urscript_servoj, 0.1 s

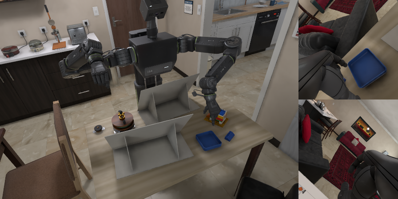R joints 116 95 -79 128 79 -73 36, 433 -369 449, 34 0 -94, 94 0 34, 13, tips 14 22 91, 14 57 92, 6 37 62, -8 34 55, -18 33 50. L joints 96 40 -116 112 57 -60 80, 500 126 134, -18 1 -98, -98 7 18, 55, tips 12 6 104, 12 -85 105, 5 -37 62, -8 -34 55, -18 -32 50. Torso joints 725. Base. Camera 1094 -416 817, -78 26 -57, 38 92 -8
servoj([2.0240, 1.6520, -1.3858, 2.2416, 1.3799, -1.2700, 0.6198]) # right
rq_move(215) # right
set_thumb([0.014, 0.022, 0.091]) # right
set_index([0.014, 0.057, 0.092]) # right
set_middle([0.006, 0.037, 0.062]) # right
set_ring([-0.008, 0.034, 0.055]) # right
set_little([-0.018, 0.033, 0.050]) # right
servoj([1.6770, 0.7065, -2.0284, 1.9546, 0.9960, -1.0444, 1.4025]) # left
rq_move(82) # left
set_thumb([0.012, 0.006, 0.104]) # left
set_index([0.012, -0.085, 0.105]) # left
set_middle([0.005, -0.037, 0.062]) # left
set_ring([-0.008, -0.034, 0.055]) # left
set_little([-0.018, -0.032, 0.050]) # left
set_torso([0.725])
set_base([0.000, 0.000, 0.0000])

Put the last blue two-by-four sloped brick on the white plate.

rq_move(214) # right
set_middle([0.005, 0.037, 0.063]) # right
set_ring([-0.008, 0.034, 0.056]) # right
servoj([1.6633, 0.7750, -2.0619, 1.9023, 0.9986, -0.8584, 1.1322]) # left
rq_move(81) # left
set_base([0.000, 0.000, -0.0006])
